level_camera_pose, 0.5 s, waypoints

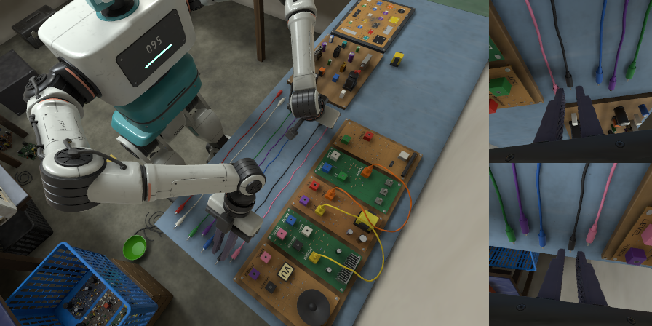R -131 701 101, -35 82 -46, 80 0 -61, 18. L 186 701 516, 35 82 45, -80 0 61, 18. Base. Camera 745, -9 89 45, 100 10 0
R467675275465582454580500439018 L546675379535582545420500561018 B500500500

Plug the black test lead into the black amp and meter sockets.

R467683275465582455580500439018 L546682379535582545421500561018
